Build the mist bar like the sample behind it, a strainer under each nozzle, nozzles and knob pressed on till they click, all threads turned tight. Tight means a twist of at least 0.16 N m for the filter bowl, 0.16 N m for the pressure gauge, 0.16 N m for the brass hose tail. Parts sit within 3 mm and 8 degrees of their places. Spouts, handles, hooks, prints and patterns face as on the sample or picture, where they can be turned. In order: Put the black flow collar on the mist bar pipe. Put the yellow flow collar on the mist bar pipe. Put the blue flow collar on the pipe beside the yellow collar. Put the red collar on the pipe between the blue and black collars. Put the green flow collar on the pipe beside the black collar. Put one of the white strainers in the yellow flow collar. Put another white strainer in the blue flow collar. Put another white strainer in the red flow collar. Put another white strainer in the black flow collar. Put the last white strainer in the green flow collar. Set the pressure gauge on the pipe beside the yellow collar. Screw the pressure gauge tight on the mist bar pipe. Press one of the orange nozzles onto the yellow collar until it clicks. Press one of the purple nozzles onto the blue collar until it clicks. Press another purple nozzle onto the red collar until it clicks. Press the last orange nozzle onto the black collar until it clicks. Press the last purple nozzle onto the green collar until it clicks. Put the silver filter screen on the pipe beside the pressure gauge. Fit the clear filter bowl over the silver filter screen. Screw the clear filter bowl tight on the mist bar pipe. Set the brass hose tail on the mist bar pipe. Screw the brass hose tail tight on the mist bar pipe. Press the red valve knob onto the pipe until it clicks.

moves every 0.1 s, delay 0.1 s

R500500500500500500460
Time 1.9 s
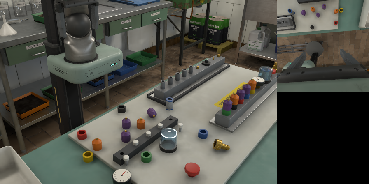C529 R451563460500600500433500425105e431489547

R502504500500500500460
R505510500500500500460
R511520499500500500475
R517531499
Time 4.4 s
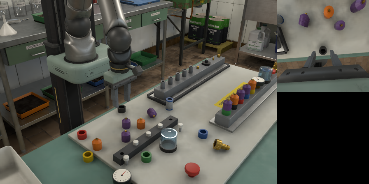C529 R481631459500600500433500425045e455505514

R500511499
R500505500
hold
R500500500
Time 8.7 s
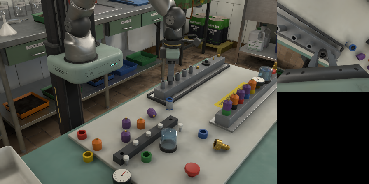C529 R527619492500600500492500400027e467503528

R500506500
R500506500
R500505500
R500505500
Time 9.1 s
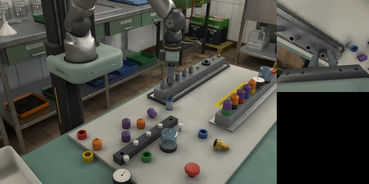C529 R527621492500600500492500400027e468504527

R500503500
hold
hold
R500500500500500500518
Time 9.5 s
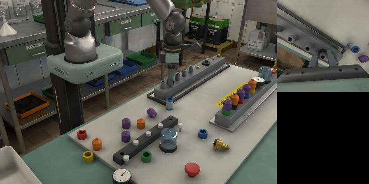C529 R527622492500600500492500400027e469505527

hold
hold
hold
R500496500
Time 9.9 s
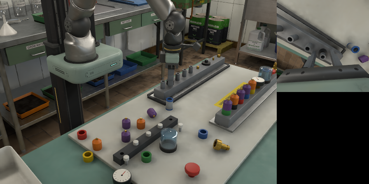C529 R527623492500600500492500400045e469505527

R500488500
R499477498500499500500
R495466493500497500500
R488463484500495500500
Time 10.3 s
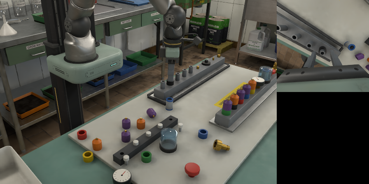C529 R526611490500600500495500400045e464501530

R479471473500491500500
R474483464500488500500
R471494460501488500500
R469503459501488500500
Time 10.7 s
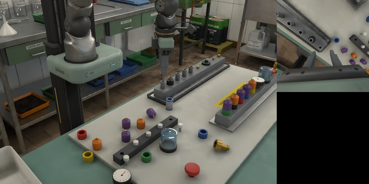C529 R516604476500600500510500401045e457500526

R469508458500488500500
R469511458499487500500
R469511459499487500500
R469511459500488500500
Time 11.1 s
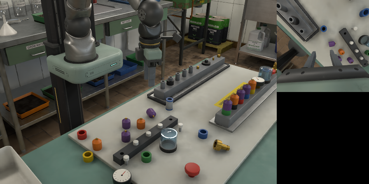C529 R500609455500600500531500405045e453503517

R469511459500488500500
R470511459500487500500
R470511459499487500500
R469511459499488500500
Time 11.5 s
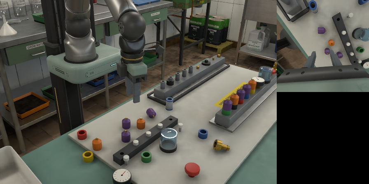C529 R487614436500600500549500413045e448509505

R469511459500488500500
R470510459500487500500
R470511459499487500500
R469511459499488500500
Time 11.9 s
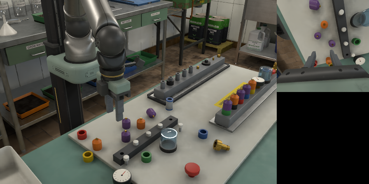C529 R474619417500600500565500424045e443518493

R470512460500489500500
R472516463500490500500
R476521468499494500500
R483522477499497500500
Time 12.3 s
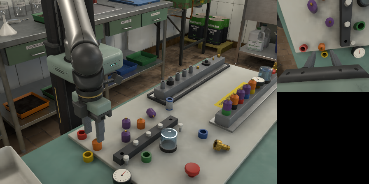C529 R463626402500600500574500433045e437531482

R492518489
R498511497
hold
R500501500
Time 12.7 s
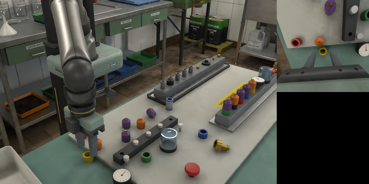C529 R461630400500600500575500433045e437535479

hold
hold
R500506500
R500513500
R500515500
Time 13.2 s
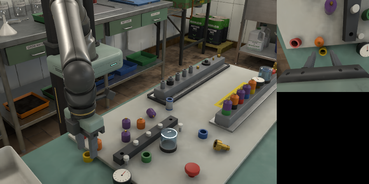C529 R461633400500600500574500433045e437536478

R500513500
R500507500
hold
hold
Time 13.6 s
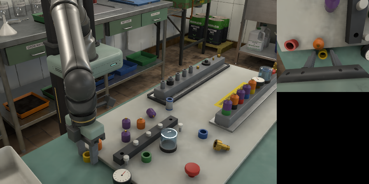C529 R461637400500600500574500433045e437538477

R500500500500500500460
R500500500500500500460
R500500500500500500466
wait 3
R500492500
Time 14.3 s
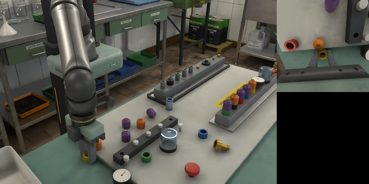C529 R461637400500600500574500433028e437538477

R501482501
R503469504500501500500
R507461510501502500500
R515461519500504500500
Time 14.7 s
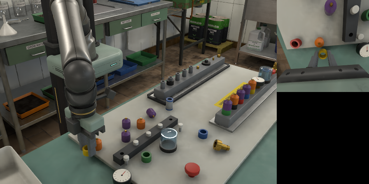C529 R462627401500600500574500432028e437531482

R523468529500506500500
R529477536500508500500
R531485539501508500500
R532491540501508500500
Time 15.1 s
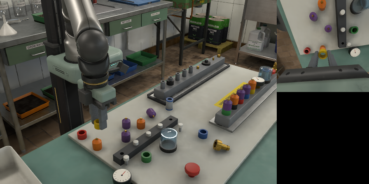C529 R473614415500600499567500425028e441518493

R532495540500509500500
R532496542500509500500
R532497542501508500500
R533497541501508500500
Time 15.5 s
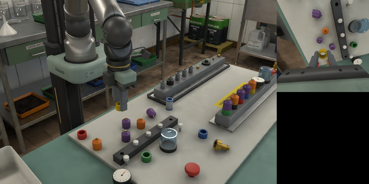C529 R488612436500600500555500416028e447509504

R533498541500508500500
R533497541500508500500
R532497541501508500500
R532497541501508500500
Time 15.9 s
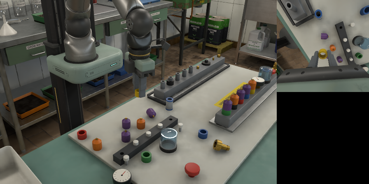C529 R503610455500600500544500410028e453505513

R533497541500508500500
R533497541500509500500
R532498541500509500500
R532497540500508500500
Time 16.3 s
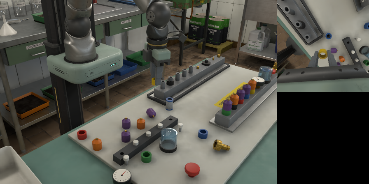C529 R515609471500600500533500406028e458502522

R532497541500508500500
R532498541500508500500
R532497541500508499500
R533497541501508499500
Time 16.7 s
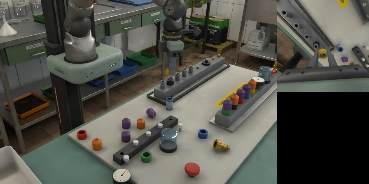C529 R529608489500600500521500402028e464501529

R533497541501508500500
R533499541500508500500
R532501541500507500500
R528507537500504500500
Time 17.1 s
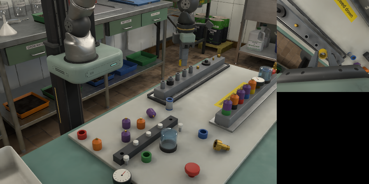C529 R543607508500600500509500400028e471503535

R523512529500502500500
R514515517
R505513506
R500507500
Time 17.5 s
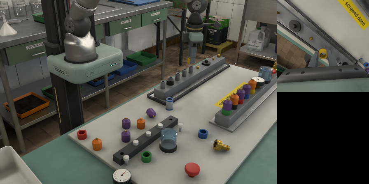C529 R551613519500600500506500400028e477506537

R500502499
hold
R500500500
hold
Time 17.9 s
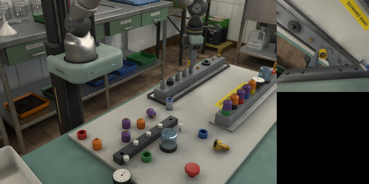C529 R551614519500600500506500400028e477506537

R500501500
R500503500
R500504500
R500505500
R500506500
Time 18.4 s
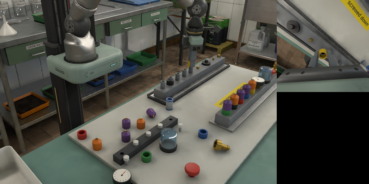C529 R551616519500600500506500400028e478507537

R500506500
R499505500
R499505500
R500506500
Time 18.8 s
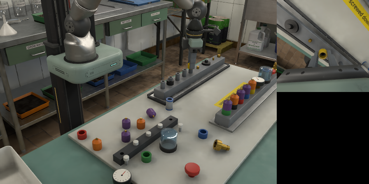C529 R551618519500600500506500400028e479508536

R501506500
R500505500
R500505499
R500506499
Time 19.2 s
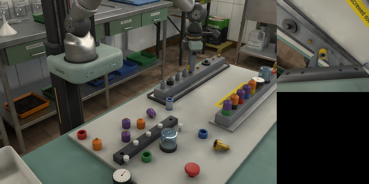C529 R551620519500600500506500400028e480509536

R500506500
R499505500
R500504500
hold
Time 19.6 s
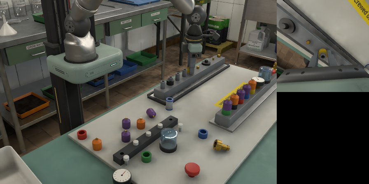C529 R551623519500600500506500400028e481509535

hold
R500500500500500500517
hold
hold
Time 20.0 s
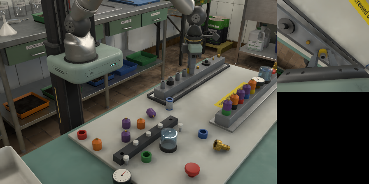C529 R551623519500600500506500400045e481509535

hold
R500499500
R500493500
R500485500
R500476493
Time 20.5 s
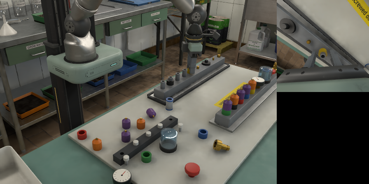C529 R551619519500600500506500400045e480508536

R499469484
R498474471
R497486458
R497499449
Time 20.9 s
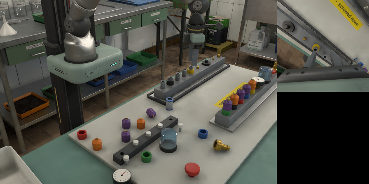C529 R551609503500600500506500400045e476507532

R497506448
R497509449
R496510449
R496511448
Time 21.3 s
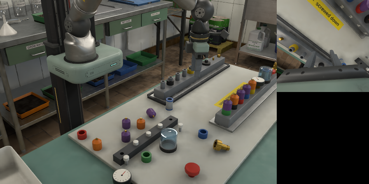C529 R550612483500600500506500400045e478514521

R497511449
R497510449
R497510449
R497511449
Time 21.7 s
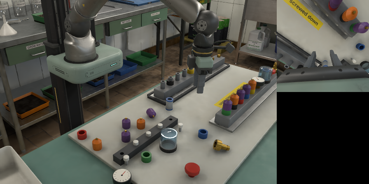C529 R549618458499600500506500400045e481524509

R497511449
R496510449
R496510449
R497511452
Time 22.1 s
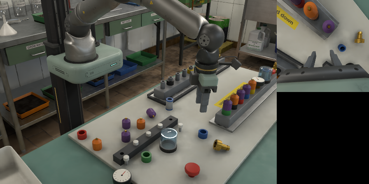C529 R547622435499600501506501400045e483541497

R498512457
R499512470
R499511484
R500506494
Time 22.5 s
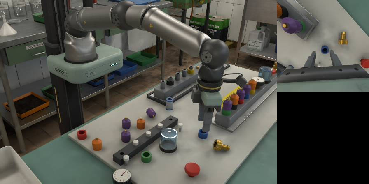C529 R547627424500600500506501400045e486560490

R501502498
hold
hold
R500507500
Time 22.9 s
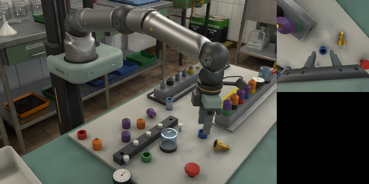C529 R547627424500600500506500400045e486561490

R500513500500500499500
R500515500
R500512500
R500508500
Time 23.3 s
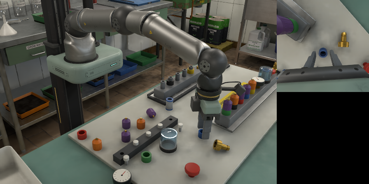C529 R547633424500600500506500400045e486562489

hold
hold
hold
R501500500500500500460
R500500500500500500460
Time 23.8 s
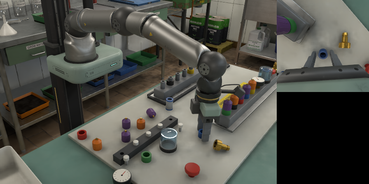C529 R547634424501600500506500400043e486562489

R500500500500500500460
R500499500500500500490
R500500500500500500490
R500500500500500500490
hold
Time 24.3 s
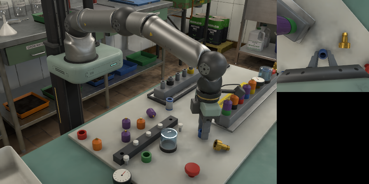C529 R547634424501600500506500400028e486562489

hold
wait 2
R500492500
R500484503
R500480515
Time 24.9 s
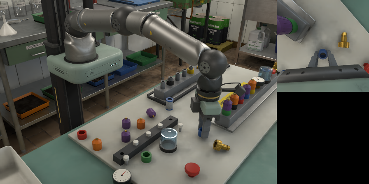C529 R547630424501600500506500400028e486560490

R500481529
R499482541
R498485549
R498487552
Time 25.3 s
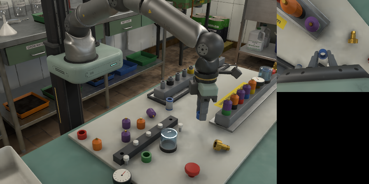C529 R546622444501600500506499400028e482537499

R499487553
R499488552
R498488552
R498488551
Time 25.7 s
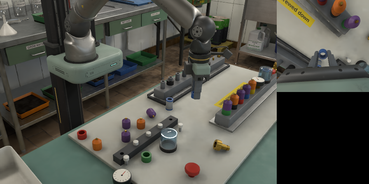C529 R545617464501600500506500400028e478520512

R499488552
R499487552
R499487552
R499488552
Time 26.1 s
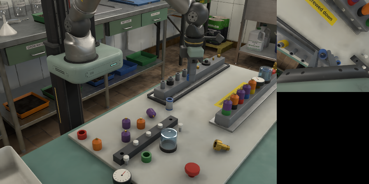C529 R544611490501600500506500400028e474509524

R499491551
R499498546
R499505539500500501500
R500510524
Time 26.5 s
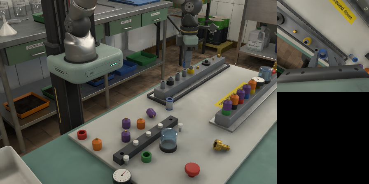C529 R543611509500600499506499400028e471503534

R500512509
R500508500
hold
R500500500
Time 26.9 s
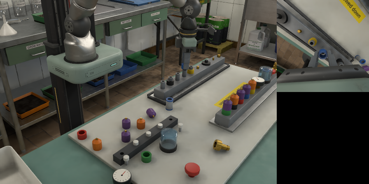C529 R543614510500600500506500400028e472504534

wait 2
R500501500
R500502500
R500504500
R500505500
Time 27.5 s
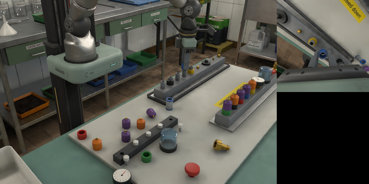C529 R543614510500600500506500400028e473504534

R500505500
R500505500
R500506500
R500506500
